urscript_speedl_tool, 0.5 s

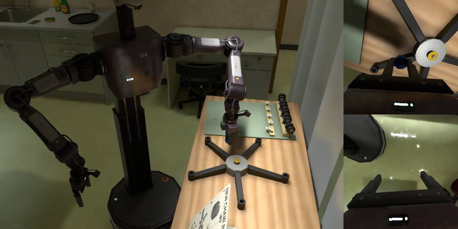R -455 1126 973, 0 100 0, -5 0 -100, 110. L 251 1021 1213, 0 100 0, 15 0 -99, 35. Base. Camera 1127, -2 58 82, 100 4 0

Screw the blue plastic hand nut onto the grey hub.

speedl(in_tool([0.000, 0.001, 0.000, 0.00, 0.00, 0.00]), a=5) # right
rq_move(0) # right
speedl(in_tool([-0.025, 0.190, 0.009, -0.01, 0.00, -0.58]), a=5) # left
rq_move(255) # left
set_base([0.000, 0.000, 0.000])
